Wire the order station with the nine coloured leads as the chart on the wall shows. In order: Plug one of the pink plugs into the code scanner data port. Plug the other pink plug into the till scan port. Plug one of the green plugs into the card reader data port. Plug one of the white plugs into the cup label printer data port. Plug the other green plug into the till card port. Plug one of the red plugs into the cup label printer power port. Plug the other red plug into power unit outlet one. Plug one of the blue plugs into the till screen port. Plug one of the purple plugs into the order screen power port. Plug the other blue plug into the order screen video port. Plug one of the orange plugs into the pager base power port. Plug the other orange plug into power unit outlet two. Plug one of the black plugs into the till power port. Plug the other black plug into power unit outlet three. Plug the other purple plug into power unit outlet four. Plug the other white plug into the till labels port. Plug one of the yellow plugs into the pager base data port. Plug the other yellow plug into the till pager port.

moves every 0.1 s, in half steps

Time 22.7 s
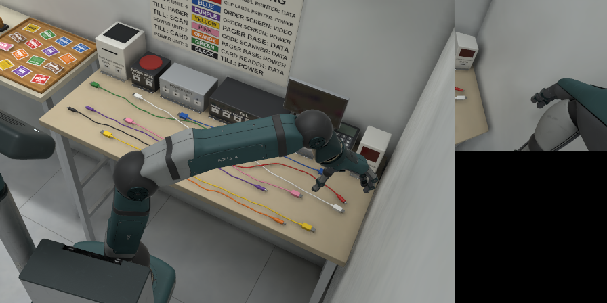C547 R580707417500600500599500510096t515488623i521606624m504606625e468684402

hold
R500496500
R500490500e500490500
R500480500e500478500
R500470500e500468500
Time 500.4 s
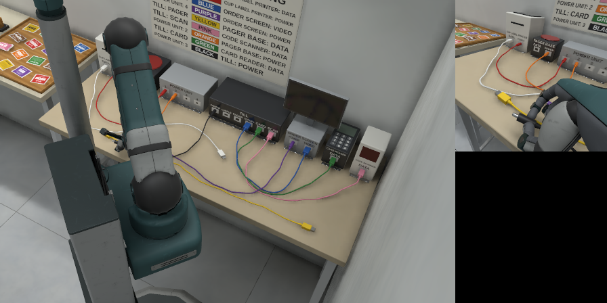C547 R433787518449585512532506595000t518535606i520556608m506545562e455655476

R531468527487536524500
R534474530487540524500
R538480533487540524500t502509496i501490494m500500501
R539484533487542524500t502511495i501489493
R542488534488542526500t502509496i500490494
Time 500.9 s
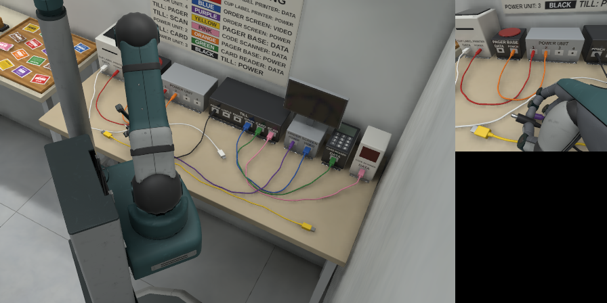C547 R442780527437574524561527575000t518535606i523556608m506545563e462650473

R543492536489542523500t502511494i498488492
R543492536489540523500t503513493i499487491
R543494538489542523500t503515491i500486490
R543496538492542524500t504517490i502484489
R545498537492542524500t504518489i504483488
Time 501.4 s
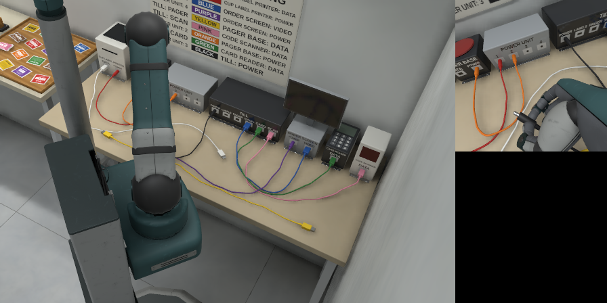C547 R451778536434563541574547547000t519535606i519556607m506545563e468649474

R543500536491542522500
R543500536491540522500t502518490
R543504538492542524500
R543508538492542524500
R543512538494542524500
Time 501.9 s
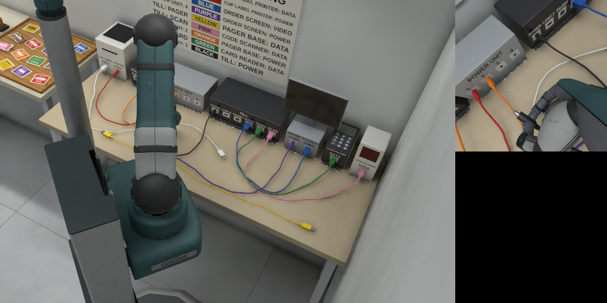C547 R463779548442552563572568510000t519536605i519556607m506545563e472652476

R545520543494542524500
R546526549493542522500
R544528556494536519500
R538526559495530515500
R534522552496524512500
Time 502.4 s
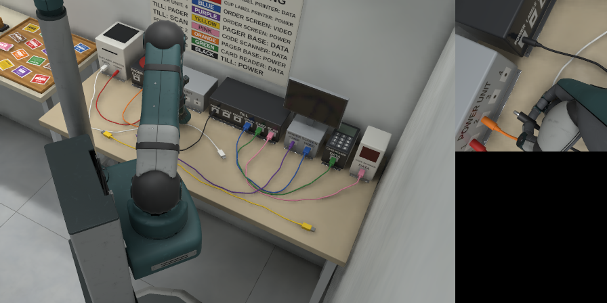C547 R474786563457547577558580483000t519536605i519556607m506545563e476660484

R527516539498518507500
R516508522
R507502508500502500500t502516491i504484489
R502500499t501512494i503488492m500500499
Rt501508497i502491495
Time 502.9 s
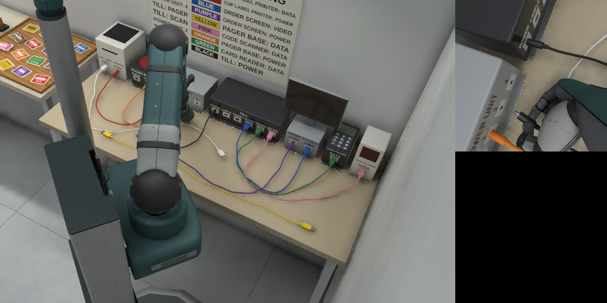C547 R477788567461546579555581480000t519536605i519556607m506545562e477664486

Rt501507497i502492495
hold
R501500502497498499500
R505500507492494496500
R506502511489490493500
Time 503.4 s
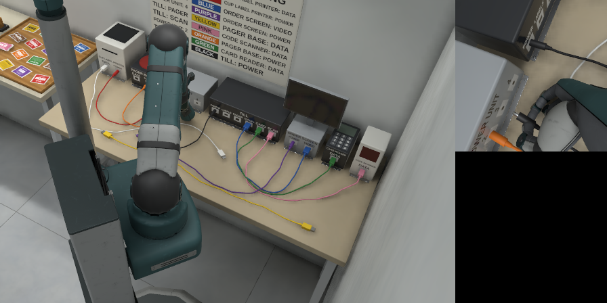C547 R477788568460549578556580479000t519535606i520556608m506545562e478664486

R506502511487488492500
R506502511487486492500
R506502511487486494500
R507502512490490495500
R507500512
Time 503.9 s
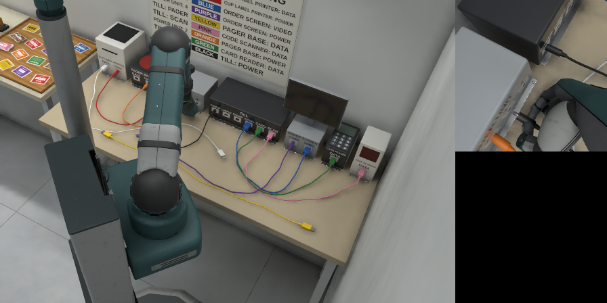C547 R479789571455560566563574477000t519535606i520556608m506545562e479666488

R506498511
R506496511500502500500
R503496508
R500500506
R499502504t502509496i501490493m500500501
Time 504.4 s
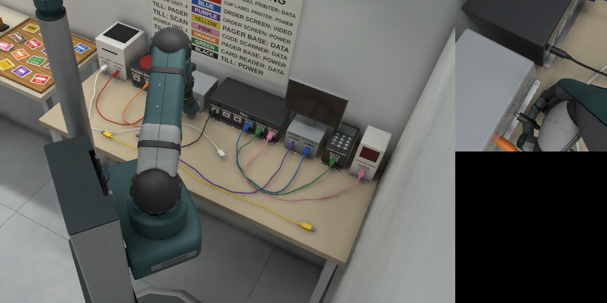C547 R479789573455560566563574476000t519535606i520556608m506545562e479667488

R501504504t502512495i502488492
R503504503t502514494i502487491
R504502501t502515492i503485490
R504498499t503517490i504484488
R504494499t503518490i504483488
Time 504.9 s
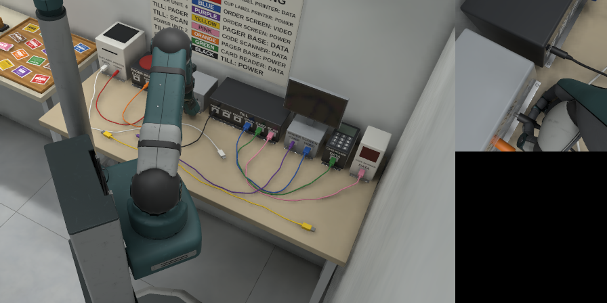C547 R480789573455560566563574476000t519535606i519556607m506545563e480668488

R502492499
R500492500
R499496503
R501500502
R503500503
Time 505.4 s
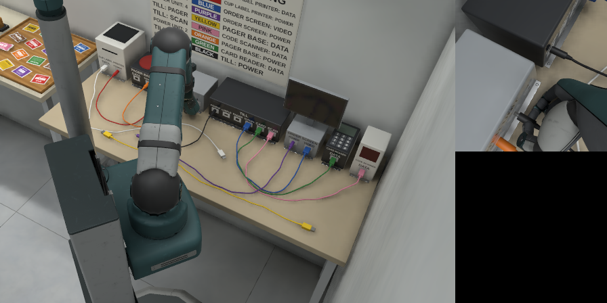C547 R480789573455560566563574476000t519536606i519556608m506545563e479668488

R504500505
hold
R504498505
hold
hold
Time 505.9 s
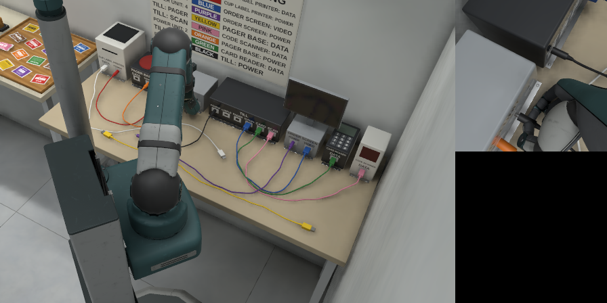C547 R480789573455560566563573476000t519536606i519556608m506545563e480668488

hold
R500498500
R496498495
R493500488
R491500480500498500500t502516491i504483487
R487498477t502511494i503487490m500500499
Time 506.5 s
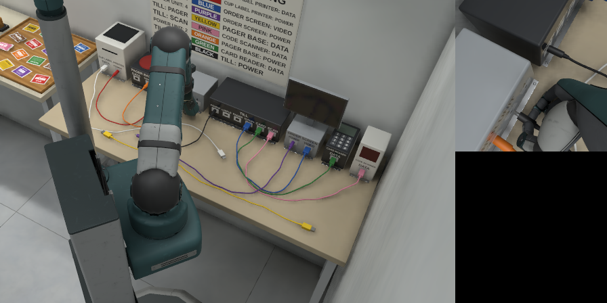C547 R479789571455560566563574476000t519536606i519556608m506545563e479667488

R486500479500498500500t501507497i502490494
R491500488t501506497i502491494
hold
hold
hold
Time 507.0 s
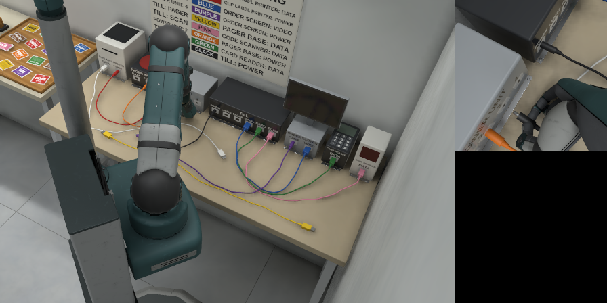C547 R477789568454560566564574477001t520535606i519556607m506545562e478665487

R499500498
R503500503502500499500
R509502514510498498500
R511502519512498498500
R511500517
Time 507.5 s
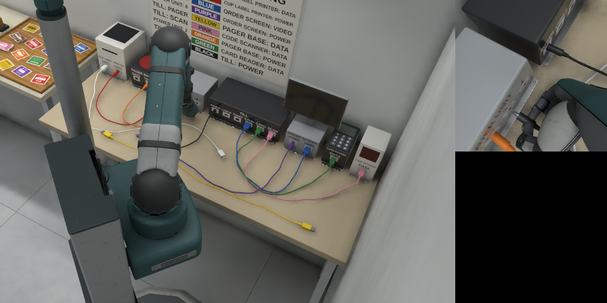C547 R479789571454557568565574482001t520535606i519556607m506545562e479666488

R507498512502502499500
R508496510
R505498507
R499500504t501509497m500500501
R498502505500500500500t502511496i502489493
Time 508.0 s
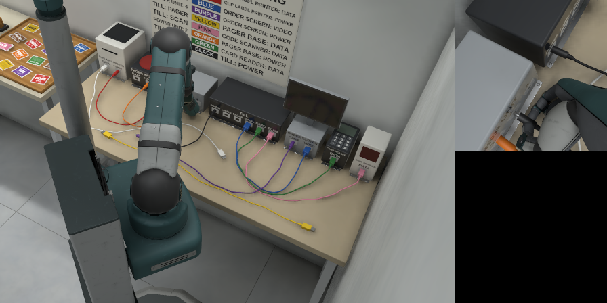C547 R479789573455557569564574481001t519535606i519555607m506545562e479667488

R499504504t502513494i502488491
R503502503t502515493i503486490
R504502501t503516492i504484489
R504498501500502500500t503518490i503483487
R504496501i504483488
